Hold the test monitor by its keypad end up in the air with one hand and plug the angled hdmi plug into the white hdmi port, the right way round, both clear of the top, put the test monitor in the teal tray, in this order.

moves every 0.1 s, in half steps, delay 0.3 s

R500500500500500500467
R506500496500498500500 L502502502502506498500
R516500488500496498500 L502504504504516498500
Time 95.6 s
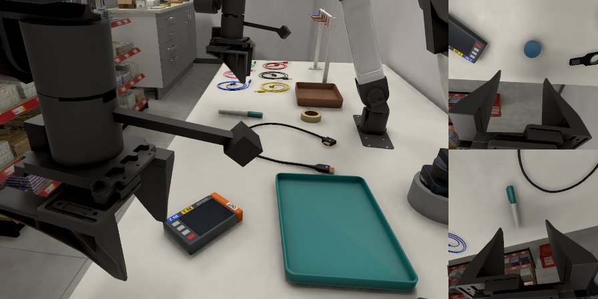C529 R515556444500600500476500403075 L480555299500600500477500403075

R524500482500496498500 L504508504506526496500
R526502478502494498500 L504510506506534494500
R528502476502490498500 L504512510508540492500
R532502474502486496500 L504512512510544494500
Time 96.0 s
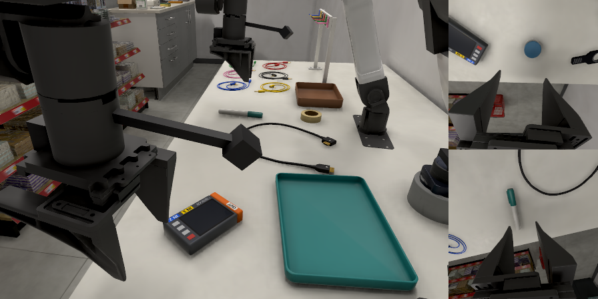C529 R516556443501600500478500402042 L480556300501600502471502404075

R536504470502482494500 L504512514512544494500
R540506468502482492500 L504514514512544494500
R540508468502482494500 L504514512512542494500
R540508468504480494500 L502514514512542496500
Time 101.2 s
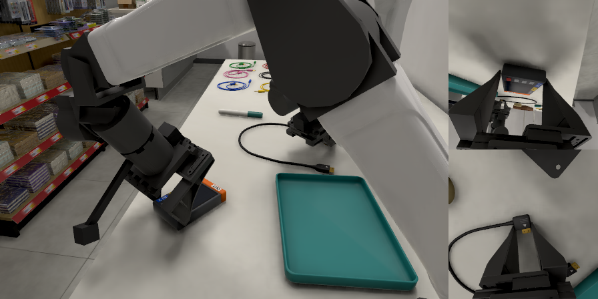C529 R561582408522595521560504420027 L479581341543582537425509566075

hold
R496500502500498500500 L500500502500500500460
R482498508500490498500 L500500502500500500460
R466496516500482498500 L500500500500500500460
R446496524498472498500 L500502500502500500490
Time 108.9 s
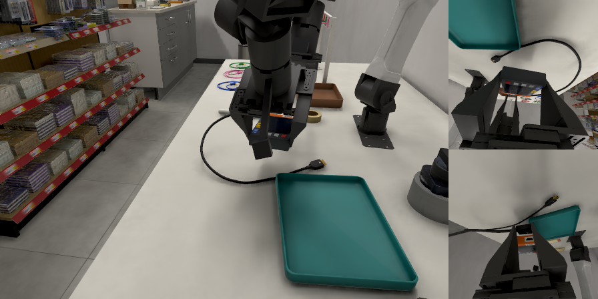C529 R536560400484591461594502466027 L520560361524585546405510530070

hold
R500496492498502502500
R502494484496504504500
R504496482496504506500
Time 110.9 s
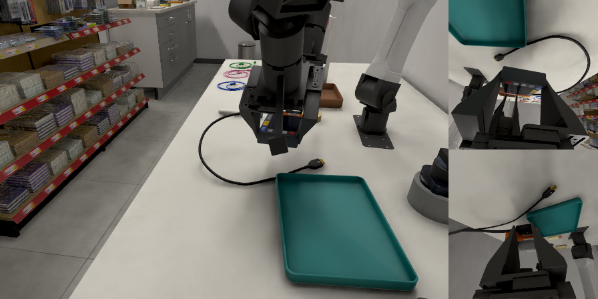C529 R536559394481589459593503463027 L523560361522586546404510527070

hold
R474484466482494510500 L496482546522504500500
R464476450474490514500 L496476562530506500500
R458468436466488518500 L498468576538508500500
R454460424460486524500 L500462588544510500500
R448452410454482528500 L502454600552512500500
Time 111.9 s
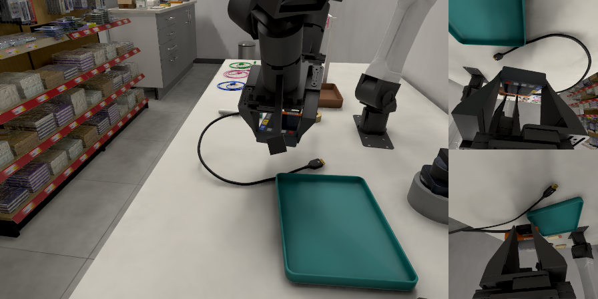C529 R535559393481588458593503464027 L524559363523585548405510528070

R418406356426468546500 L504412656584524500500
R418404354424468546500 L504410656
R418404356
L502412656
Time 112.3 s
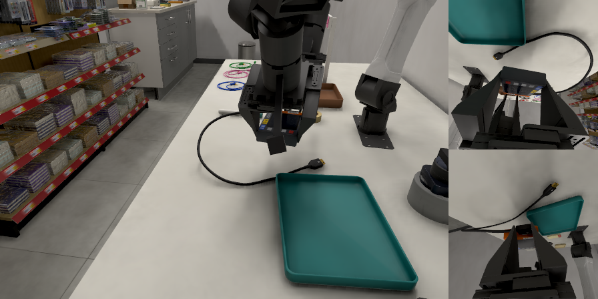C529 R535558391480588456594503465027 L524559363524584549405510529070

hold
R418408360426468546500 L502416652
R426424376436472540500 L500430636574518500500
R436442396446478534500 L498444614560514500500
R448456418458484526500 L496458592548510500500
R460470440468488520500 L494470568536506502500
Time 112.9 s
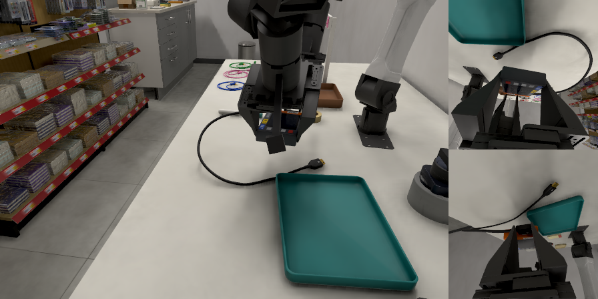C529 R534558392481588457593503464027 L524559363524584549405510529070

R474482462478494512500 L494482544524504502500
R490494482490498506500 L494494520512500502500
R506504504500500498500 L494502494498498500500
R518510524510502492500 L494510474488496500500
R522510526512504492500 L498510472486496500500
hold
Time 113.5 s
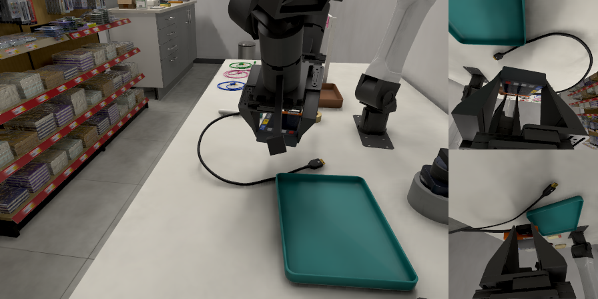C529 R535559393481589459593503464027 L523560362522585547404510528070

hold
hold
R512504508504500494519 L500502490496500500500
R504500500498498498500 L502496504502500500500
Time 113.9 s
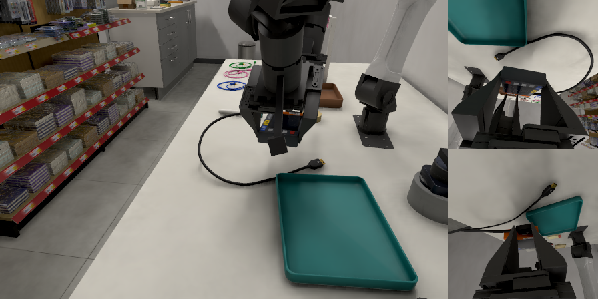C529 R535559394480589460593504463027 L523560361522586546404510527070

R508498516498498500500 L500496508504500500500
R514496542 L500498504
R522490568 L508498486
R526482582 L516500466502498502500
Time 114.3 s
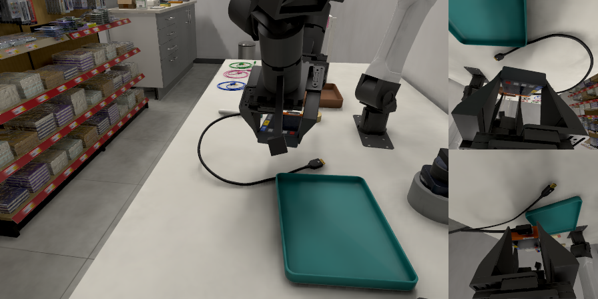C529 R535559393481589458593503464046 L523560362523585547404510527070

R528476580 L526502446
R526476572 L534508432504498502500
R520478554 L540510422504496500500
R516482538 L542514420
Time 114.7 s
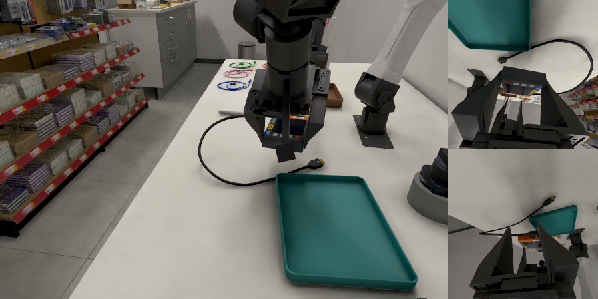C529 R539557406481589459593503464046 L525560357522586546404510526070

R510490520 L542518422504496500500
R506496508 L538526426
L536538430
L534548434502498500500
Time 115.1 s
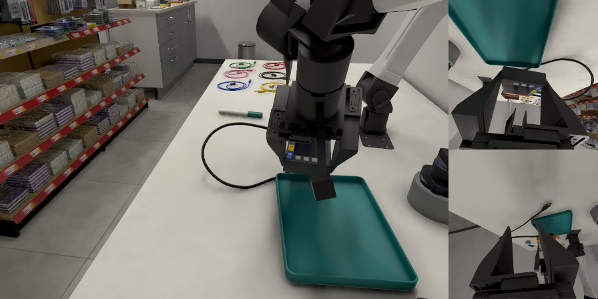C529 R543553416481589459593503464046 L532563341521586547404510524070

L528554448502496500500
L520554466
L510548484504498500500
L504540494504498500500
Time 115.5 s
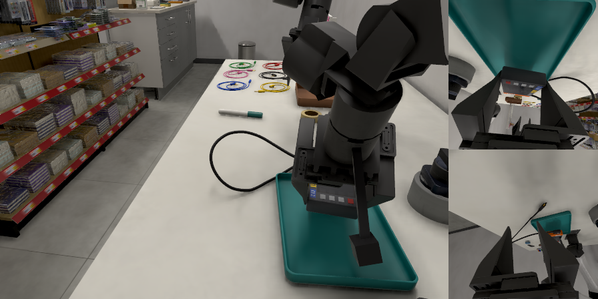C529 R543553416481589459593503464046 L539571327520586547403510523070

L502526502
L500516504
L500508504
hold
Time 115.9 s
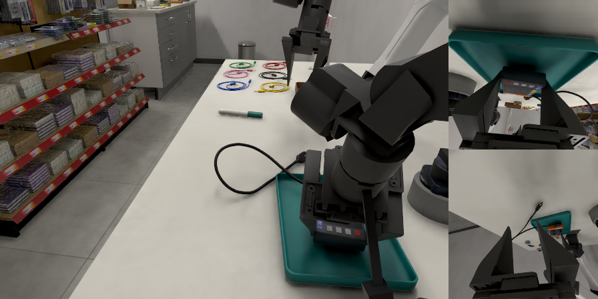C529 R543553416481589459593503464046 L541580323519586548403509521070

hold
hold
hold
hold
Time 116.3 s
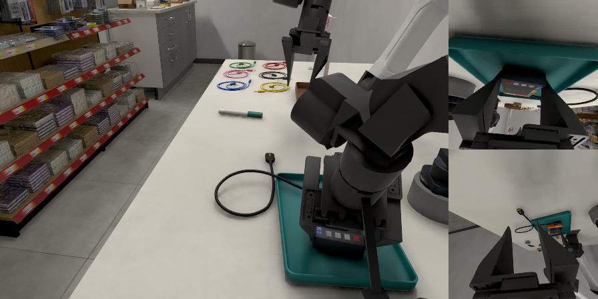C529 R543553416481589459593503464046 L541582323519586548403509521070

L500500504502500500510
L500498502
L498482498
L496462494
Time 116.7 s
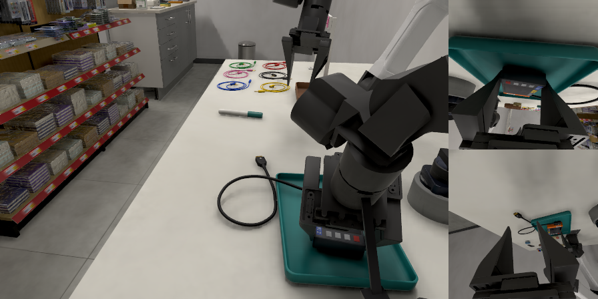C529 R543553416481589459593503464046 L541582323519586548403509521070

L490442486500500500500
L482430478
L472430470
L464438466
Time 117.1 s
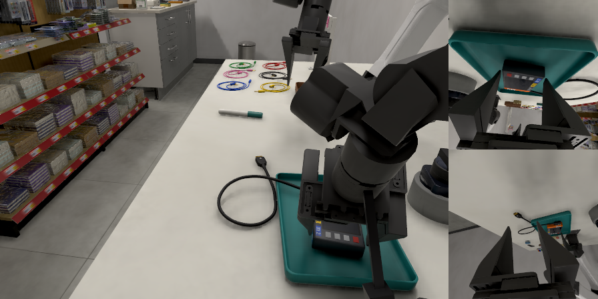C529 R543553416481589459593503464046 L540578322518586548403509521075

L458450464
L460462466
L466476472
L474484478
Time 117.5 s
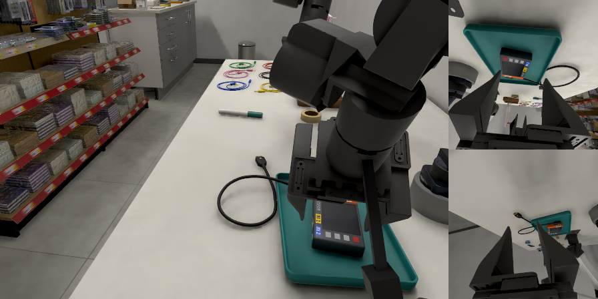C529 R543553416481589459593503464046 L534565317518586548402509520075

L484492488
hold
hold
hold
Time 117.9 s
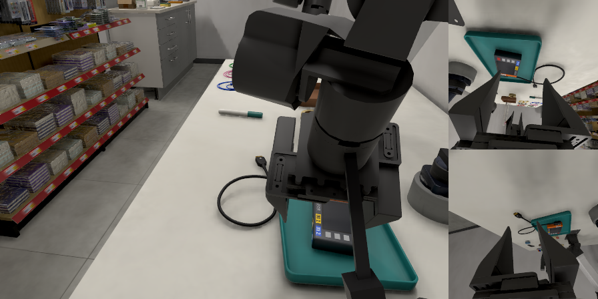C529 R543553416481589459593503464046 L528561312518586548403509520075

hold
hold
hold
hold
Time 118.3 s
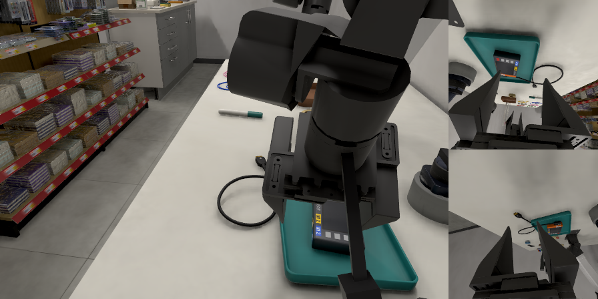C529 R543553416481589459593503464046 L528561311518586548403509520075

hold
hold
hold
hold
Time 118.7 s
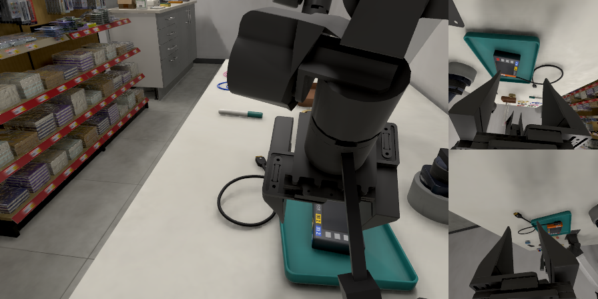C529 R543553416481589459593503464046 L528561311518586548403509520075

done
